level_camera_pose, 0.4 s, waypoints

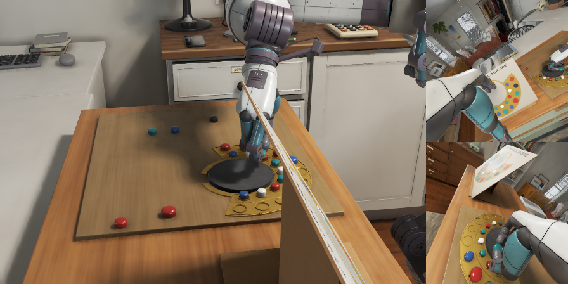R 78 438 870, 0 100 0, -37 0 -93, 8, tips 25 36 133, 26 75 136, 9 55 79. L 283 158 525, 0 100 0, 99 0 13, 119, tips 21 14 152, 30 -130 154, 6 -130 154. Base. Camera 479, -1 43 90, 100 2 0
R519610468500600500463500407008t500500500i500500500m500500500 L571539381500600500599500513119t500500500i500500500m500500500 B500500500

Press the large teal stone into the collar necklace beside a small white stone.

R538611463500600500462500407000t500506498i501494497
